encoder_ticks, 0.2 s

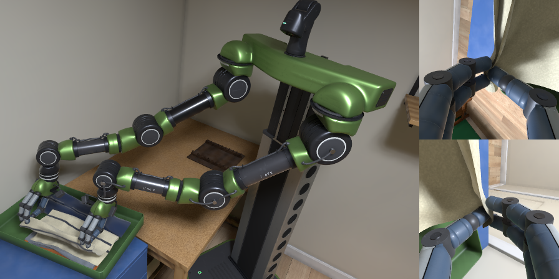R joints 11 56 32 9 -79 -47, 853 -277 128, 65 45 -62, 51 35 79, 0, tips 0 -7 146, 12 5 147, -12 4 146. L joints -34 45 55 -3 -97 66, 705 -86 131, 61 36 -71, -59 -41 -70, 0, tips 0 7 146, 12 -6 147, -12 -5 147. Torso joints 611. Base. Camera 798 576 939, -54 -66 -52, -82 56 13
2175,2686,2408,2147,1146,1517,0,0,-7,146,12,5,147,-12,4,146,1660,2563,2678,2008,949,2802,0,0,7,146,12,-6,147,-12,-5,147,611,0,0,2048

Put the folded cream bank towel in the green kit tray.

2172,2707,2362,2146,1170,1516,0,0,17,132,12,-15,137,-12,-13,137,1666,2565,2667,2016,957,2799,0,0,-17,132,12,14,137,-12,15,136,611,0,0,2048
